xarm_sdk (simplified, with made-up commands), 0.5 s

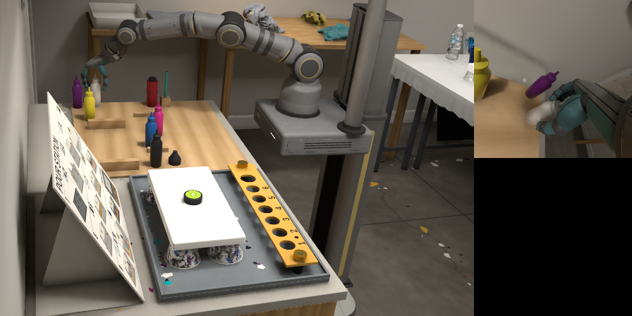R 698 -163 76, 0 0 -100, 87 -50 -1, 45, tips 13 10 104, 18 68 105, 3 68 105. Base. Camera 772 1614 741, -27 -85 -45, -96 26 10
arm.set_servo_cartesian([698.5, -162.9, 75.8, -179.7, 0.0, 60.3])
arm.set_gripper_position(475)
arm.move_thumb(12.7, 10.4, 104.3)
arm.move_index(17.5, 68.1, 105.1)
arm.move_middle(3.1, 68.0, 105.4)
base.move(0.0, 0.0, 0.0)

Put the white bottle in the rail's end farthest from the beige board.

arm.set_servo_cartesian([698.5, -163.0, 75.7, -179.7, 0.0, 60.3])
arm.set_gripper_position(339)
arm.move_thumb(12.7, 16.4, 104.3)
arm.move_index(17.5, 60.6, 105.2)
arm.move_middle(3.1, 60.5, 105.4)
